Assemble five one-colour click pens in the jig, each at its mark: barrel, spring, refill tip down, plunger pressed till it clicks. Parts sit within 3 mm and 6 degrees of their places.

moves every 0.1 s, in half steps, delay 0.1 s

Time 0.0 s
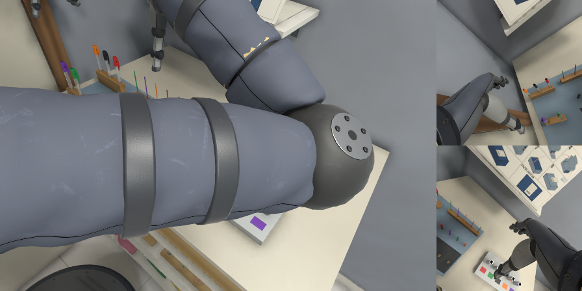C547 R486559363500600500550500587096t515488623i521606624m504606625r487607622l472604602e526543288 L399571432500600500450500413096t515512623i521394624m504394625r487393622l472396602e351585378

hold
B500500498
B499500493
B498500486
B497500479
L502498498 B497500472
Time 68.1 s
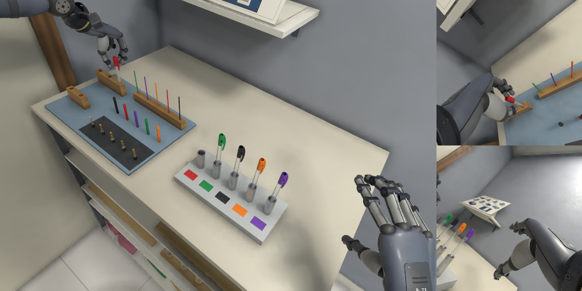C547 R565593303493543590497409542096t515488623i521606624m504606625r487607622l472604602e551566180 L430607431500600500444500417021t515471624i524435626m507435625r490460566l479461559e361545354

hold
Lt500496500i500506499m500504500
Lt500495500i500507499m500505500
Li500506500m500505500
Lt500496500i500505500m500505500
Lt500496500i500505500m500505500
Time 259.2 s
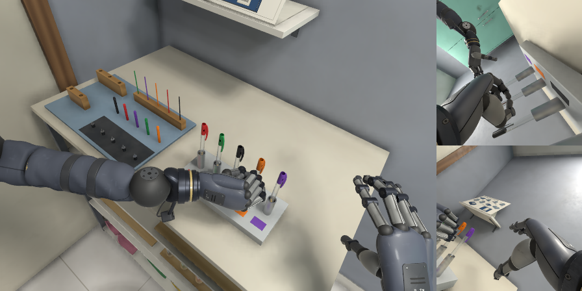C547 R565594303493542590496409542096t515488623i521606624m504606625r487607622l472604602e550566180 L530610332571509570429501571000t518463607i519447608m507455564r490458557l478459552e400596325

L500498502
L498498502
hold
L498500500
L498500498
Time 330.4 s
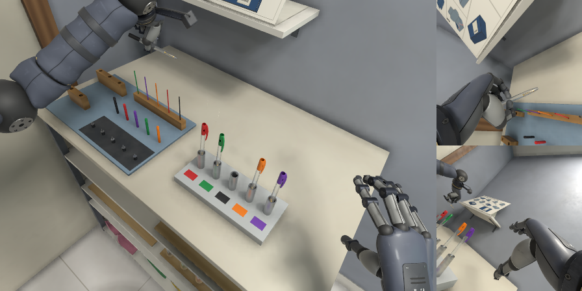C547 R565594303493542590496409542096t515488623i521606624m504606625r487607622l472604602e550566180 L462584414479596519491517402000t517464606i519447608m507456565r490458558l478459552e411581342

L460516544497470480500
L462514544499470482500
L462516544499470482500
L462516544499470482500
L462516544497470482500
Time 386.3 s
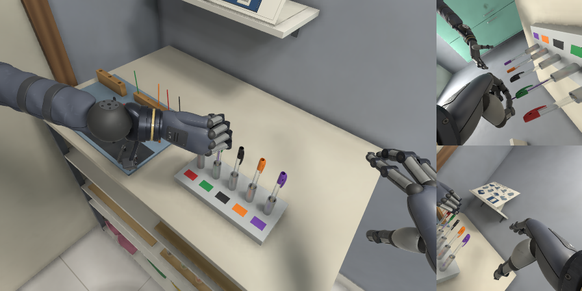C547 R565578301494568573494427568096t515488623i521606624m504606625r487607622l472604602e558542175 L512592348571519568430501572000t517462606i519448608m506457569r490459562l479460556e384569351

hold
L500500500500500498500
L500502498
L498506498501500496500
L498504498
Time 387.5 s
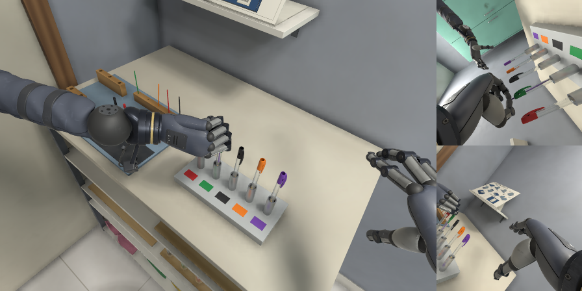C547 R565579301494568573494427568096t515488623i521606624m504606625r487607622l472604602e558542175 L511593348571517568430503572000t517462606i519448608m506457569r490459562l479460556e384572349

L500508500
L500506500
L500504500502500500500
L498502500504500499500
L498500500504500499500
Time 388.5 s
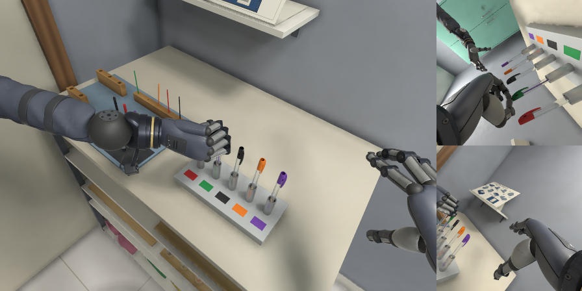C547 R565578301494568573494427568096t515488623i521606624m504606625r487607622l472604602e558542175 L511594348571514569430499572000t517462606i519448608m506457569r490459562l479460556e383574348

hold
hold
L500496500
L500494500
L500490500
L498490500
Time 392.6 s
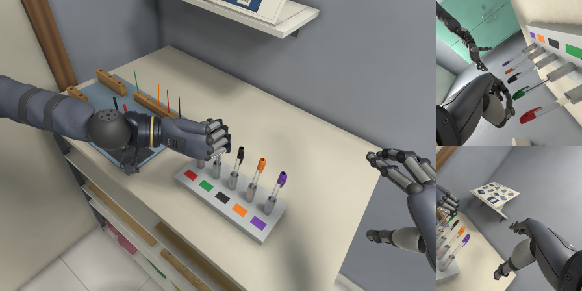C547 R565578301494568573494427568096t515488623i521606624m504606625r487607622l472604602e558542175 L511593348571513569430500572000t517462606i519448608m506457569r490459562l479460556e383573348

L500484500498500502500
L500484500
L500490500498500500500
L498496500
hold
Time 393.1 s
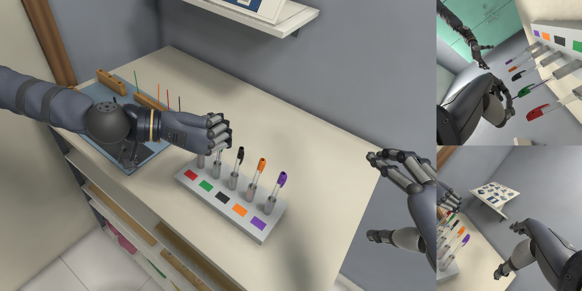C547 R565579301494568573494427568096t515488623i521606624m504606625r487607622l472604602e558542175 L511590348571515569430501572000t517462606i519448608m506457569r490459562l479460556e384570350

hold
L502506500496500501500
L504512499494500503500
L502514500
L500512500
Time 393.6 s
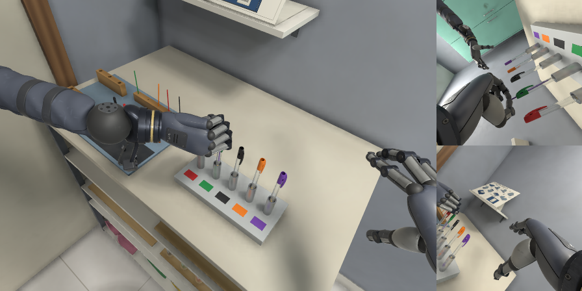C547 R565579301494568573494427568096t515488623i521606624m504606625r487607622l472604602e558542175 L512592348571517569430502572000t517462606i519448608m506457569r490459562l479460556e384570350

L500512500
L500510500
L498506500
hold
hold
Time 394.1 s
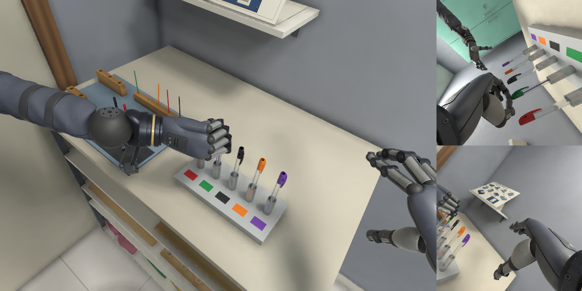C547 R565579301494568573494427568096t515488623i521606624m504606625r487607622l472604602e558542175 L512594348571517569430502572000t517462606i519448608m506457569r490459562l479460556e384572349

L500500500502500502500
L500500500505500503500
hold
L500500500502500502500
L500500500502500502500
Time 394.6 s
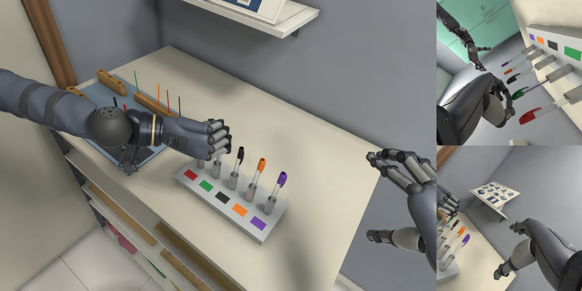C547 R565579301494568573494427568096t515488623i521606624m504606625r487607622l472604602e558542175 L512594348570517569430499572000t517462606i519448608m506457569r490459562l479460556e385571350

L500500500
L500500500500500502500
hold
hold
L500498500
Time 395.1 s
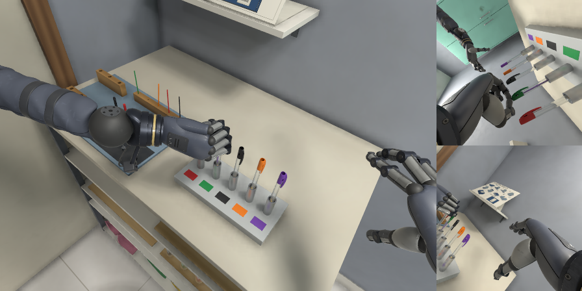C547 R565579301494568573494427568096t515488623i521606624m504606625r487607622l472604602e558542175 L512595348570517569430497572000t517462606i519448608m506457569r490459562l479460556e385570351

L500496500
L500492500
L500492500
L500490500
L498488498500500498500
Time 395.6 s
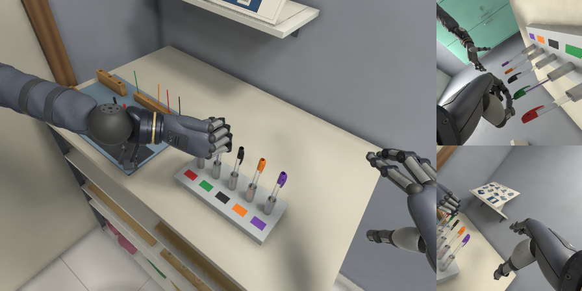C547 R565579301494568573494427568096t515488623i521606624m504606625r487607622l472604602e558542175 L512593348570517569430498572000t517462606i519448608m506457569r490459562l479460556e385569351

L498486500498500498500
L500486500498500498500
hold
L500496500
hold
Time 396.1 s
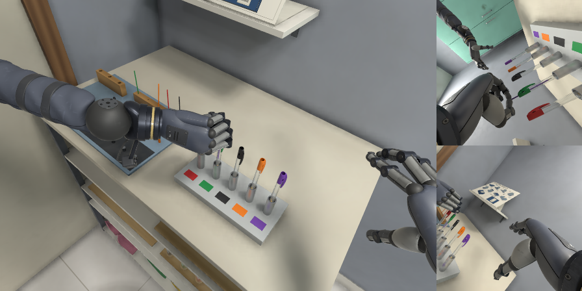C547 R565579301494568573494427568096t515488623i521606624m504606625r487607622l472604602e558542175 L512590348570517569430499572000t517462606i519448608m506457569r490459562l479460556e385568352

hold
L500486498
L502468500
L502442502
L502422502
L504406499e513426534
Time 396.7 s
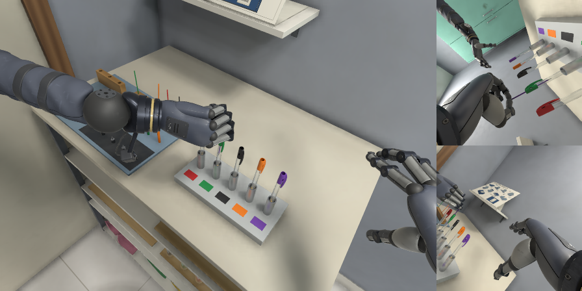C547 R565579301494568573494427568096t515488623i521606624m504606625r487607622l472604602e558542175 L512583348570517569430499572000t517462606i519448608m506457569r490459562l479460556e386563355

L511404492e523424533
L540436468
L568476443
L578498436500500502500
L568502441
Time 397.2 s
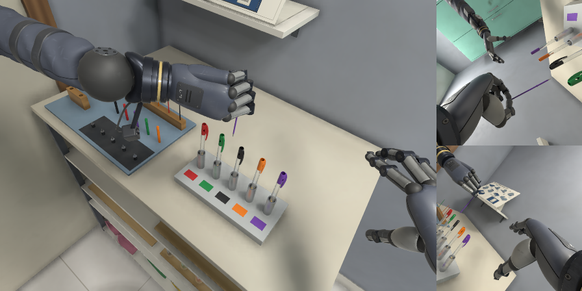C547 R565578301494568573494427568096t515488623i521606624m504606625r487607622l472604602e558542175 L520565342570517569430499572000t517462606i519448608m506457569r490459562l479460556e398551361

L546506459
L525510476
L509508491
hold
hold
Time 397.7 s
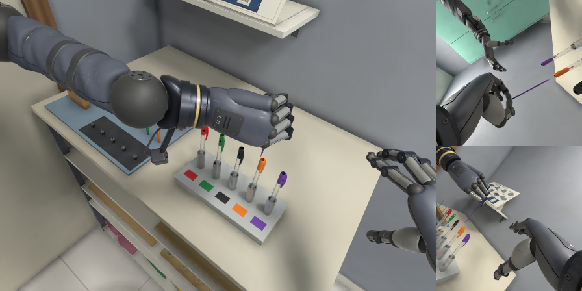C547 R565578301494568573494427568096t515488623i521606624m504606625r487607622l472604602e558542175 L531567332570518569430498571000t517462606i519448608m506457569r490459562l479460556e413555358

hold
L504508499502502500500
L506520499504502499500e505508495
L504532499504500499500e503518492
L502542500e496528488
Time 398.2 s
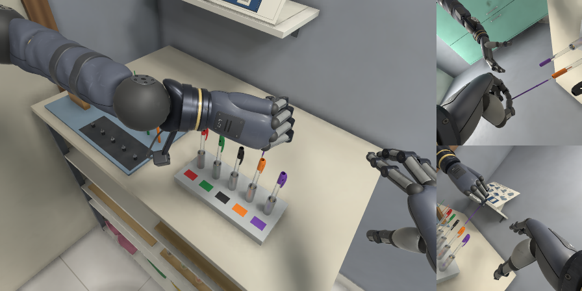C547 R565579301494568573494427568096t515488623i521606624m504606625r487607622l472604602e558542175 L532569332571517569431497572000t517462606i519448608m506457569r490459562l479460556e413556358

L498556500
L496568501
L496570501
L498564500
L498548500
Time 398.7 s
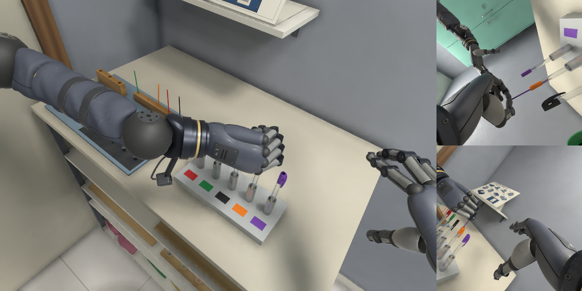C547 R565579301494568573494427568096t515488623i521606624m504606625r487607622l472604602e558542175 L532584333571516569430497572000t517462606i519448608m506457569r490459562l479460556e410566353

L498532500
L498516500
hold
hold
L500502500
L500506500
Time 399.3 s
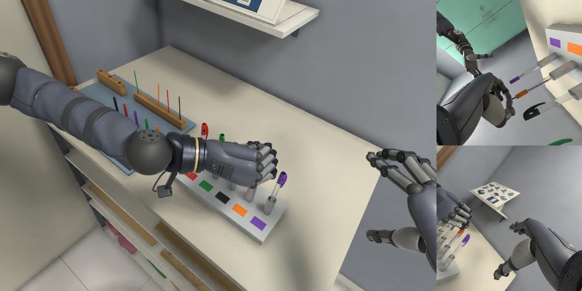C547 R565578301494568573494427568096t515488623i521606624m504606625r487607622l472604602e558542175 L531592333571516569431497572000t517462606i519448608m506457569r490459562l479460556e409572350

L500508500
L500508500
L500508500
L500506500
hold
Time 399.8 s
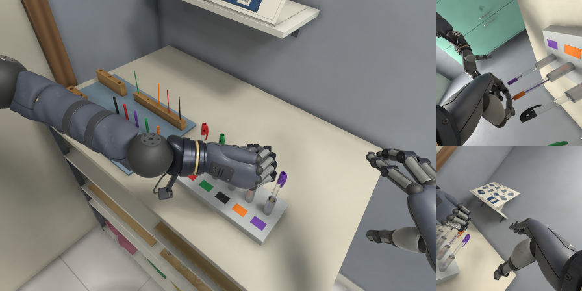C547 R565579301494568573494427568096t515488623i521606624m504606625r487607622l472604602e558542175 L531594333571516569431497572000t517462606i519448608m506457569r490459562l479460556e409573349

L498500500498500500500
L498500500498500498500
L500498500497500496500
L500500500497500496500
L500500500497500496500
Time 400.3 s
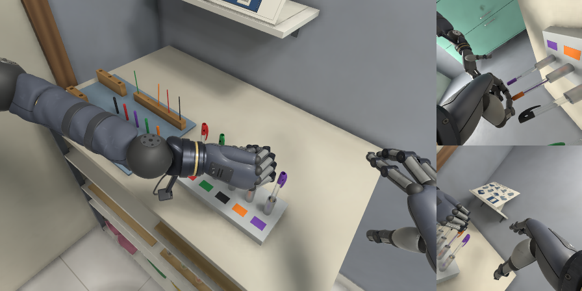C547 R565579301494568573494427568096t515488623i521606624m504606625r487607622l472604602e558542175 L531594333571516569430499572000t517462606i519448608m506457569r490459562l479460556e408574348

L498500500497500496500
L498500500497500496500e498502500
L500500500e500500502
hold
hold
